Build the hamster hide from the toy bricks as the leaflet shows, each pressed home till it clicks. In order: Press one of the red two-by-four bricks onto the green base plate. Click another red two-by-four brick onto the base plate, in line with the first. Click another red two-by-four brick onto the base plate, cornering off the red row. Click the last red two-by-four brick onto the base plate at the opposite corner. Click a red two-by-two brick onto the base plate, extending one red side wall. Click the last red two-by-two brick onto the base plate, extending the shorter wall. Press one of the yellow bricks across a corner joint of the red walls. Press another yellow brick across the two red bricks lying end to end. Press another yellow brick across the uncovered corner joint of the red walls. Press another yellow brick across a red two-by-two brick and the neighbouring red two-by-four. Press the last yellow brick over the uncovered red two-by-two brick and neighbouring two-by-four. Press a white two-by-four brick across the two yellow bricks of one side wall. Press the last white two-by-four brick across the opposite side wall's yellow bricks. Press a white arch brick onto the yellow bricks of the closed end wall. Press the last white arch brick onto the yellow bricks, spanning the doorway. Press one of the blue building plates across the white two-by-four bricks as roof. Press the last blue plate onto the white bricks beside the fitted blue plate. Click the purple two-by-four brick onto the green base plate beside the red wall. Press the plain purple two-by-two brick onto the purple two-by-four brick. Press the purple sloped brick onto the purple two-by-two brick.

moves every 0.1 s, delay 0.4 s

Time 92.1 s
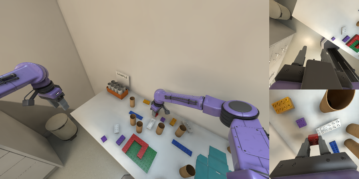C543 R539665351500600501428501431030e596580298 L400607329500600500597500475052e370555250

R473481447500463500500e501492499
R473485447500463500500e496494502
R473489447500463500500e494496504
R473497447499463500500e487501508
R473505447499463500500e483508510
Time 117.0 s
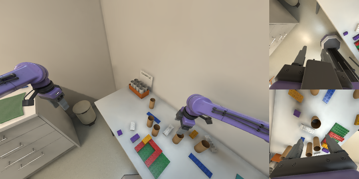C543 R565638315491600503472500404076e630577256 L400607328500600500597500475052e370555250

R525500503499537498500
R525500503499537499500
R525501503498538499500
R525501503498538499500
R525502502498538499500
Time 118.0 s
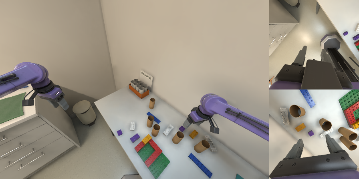C543 R586639317499600505401500483076e632579245 L400607328500600500597500475052e370555250

R524534502499537500500
R524538502499537501500
R523542502499536501500
R521544502499532501500
R518543502499528501500
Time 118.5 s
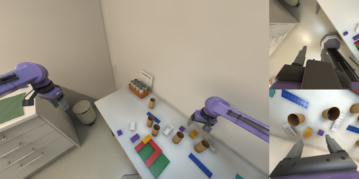C543 R597647318501600502408500539076e632580242 L400607328500600500597500475052e370555250

R513536501500520500500
R509526501500514500500
R504514500
hold
hold
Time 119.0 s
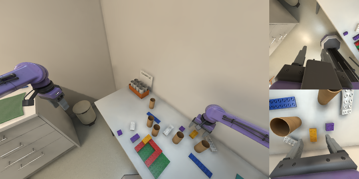C543 R606665319500600500437500578076e632581245 L400607328500600500597500475052e370555250

hold
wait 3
R500505500500500500475
R499510500
R499518499500501500500
R499521499
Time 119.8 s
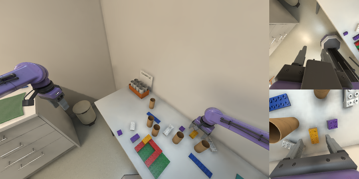C543 R607670319500600500444500583076e632581246 L400607328500600500597500475052e370555250

R500520500
R500515500
R500509500
hold
hold
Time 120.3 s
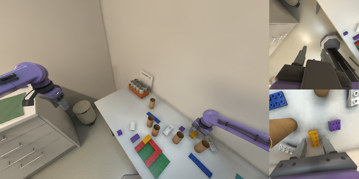C543 R607676319500600500444500583051e631581249 L400607328500600500597500475052e370555250

hold
R500500500500500500469
hold
hold
hold
R500499500
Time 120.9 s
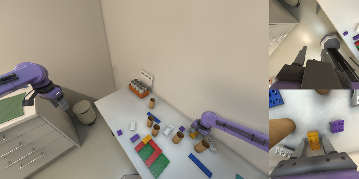C543 R607679319500600500444500583051e631582251 L400607328500600500597500475052e370555250

R498494500500499500500
R496487499500498500500
R491475498500495500500
R486464496500491500500
R478453494500486500500
R471447493500482500500
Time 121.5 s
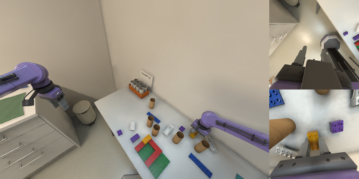C543 R607678319500600500444500583030e631582250 L400607328500600500597500475052e370555250

R464447492500478500500
R459450491499475500500
R454459489499471500500
R450468488499468500500
R446480487499466500500
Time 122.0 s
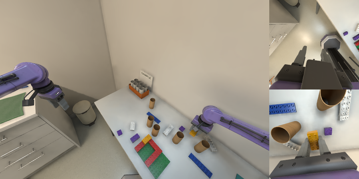C543 R599661317500600501431500572030e632581245 L400607328500600500597500475052e370555250

R444488487500465500500
R443495487500465500500
R443498487500464501500e489494538
R442500486499464501500
R442501486499464501500
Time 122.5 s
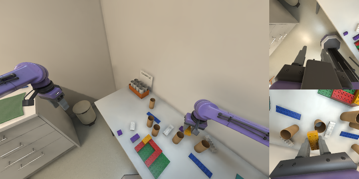C543 R579646313500600500406500535030e632579248 L400607328500600500597500475052e370555250

R443505486500465500500
R445510487500466500500
R449521488500469501500
R455530490500472501500
R465539491500478501500e473519534
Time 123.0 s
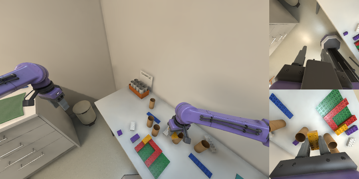C543 R554646307500600500401500483030e626576264 L400608328500600500597500475052e370555250

R474541493500483501500e477523525 Le500502501
R483535496500490501500e484520516
R490525498501494501500e489515509
R496514499
hold
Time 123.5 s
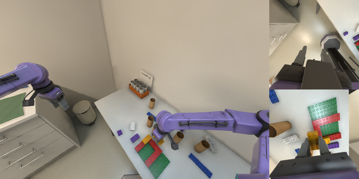C543 R535656302501600500417500444030e614576284 L400607328500600500597500475052e371555250

R501501500500500500500
hold
hold
R500500501
hold
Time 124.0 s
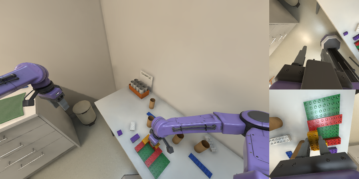C543 R531665302500600500422500438030e609583288 L400608328500600500597500475052e370555250

hold
hold
hold
hold
R500509499
R500517498
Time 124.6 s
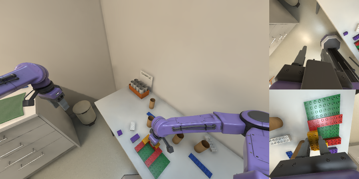C543 R531665302500600500422500438030e609583288 L400608328500600500597500475052e370555250

R499520499
R499515500
R499508501
R500504501
R500503500
R500504500
R500506500
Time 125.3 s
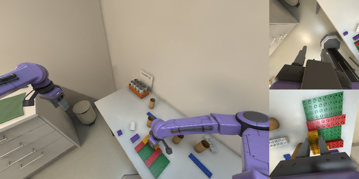C543 R531671302500600500422500438030e608585289 L400608328500600500597500475052e370555250

R500507500
R500510500
R500513500
R500513500
R500510500
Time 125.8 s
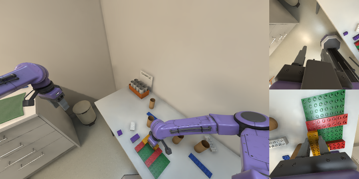C543 R531672302500600500422500438030e608586290 L400608328500600500597500475052e370555250

R500506500e501505499
R500503500e501504499
R500502500e501503499
Re500501500
hold
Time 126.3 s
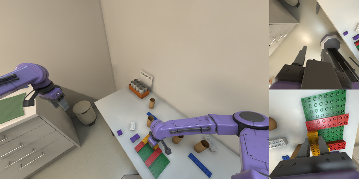C543 R531673303500600501422501438030e607586291 L400608329500600500597500475052e370555251

hold
hold
R500501500499500500540
R500500500499500500540
R503495500500498500538
R507489501500496500500
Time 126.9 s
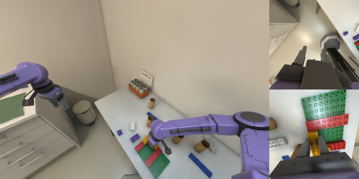C543 R531673302500600500422500438030e607586290 L400607329500600500597500475052e370555250

R515479502500491500500
R524470504500486500500e524485478
R536463507500480500500e534484465
R546460509500474500500e538485455
R554463510500470500500e538488447
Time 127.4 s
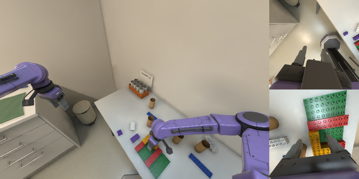C543 R532671302500600500423500436083e608585289 L400607328500600500597500475052e370555250

R558467510500467499500e534493445
R561474511500465499500
R562480511500464499500
R559486511500466499500
R552490510500470499500
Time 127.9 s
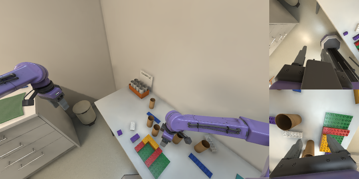C543 R549655305499600500449500414083e621579274 L400607328500600500597500475052e370555250

R540494508500478499500
R527497505500485499500
R515498503500492499500
R506499501
hold
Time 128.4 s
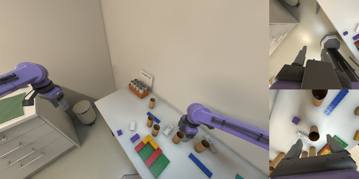C543 R573648309500600500495500400083e631579252 L400607328500600500597500475052e370555250

hold
B500500499
B500500490
B500500474
L501500501 B500500455
R502501499 B500500440
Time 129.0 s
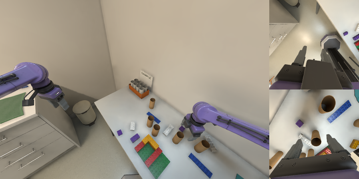C543 R578647310500600500505500400083e632579247 L400607328500600500597500475052e370555250

L503499501 B500500432
B500500430
B500500436
B500500447
R499499500 B500500464
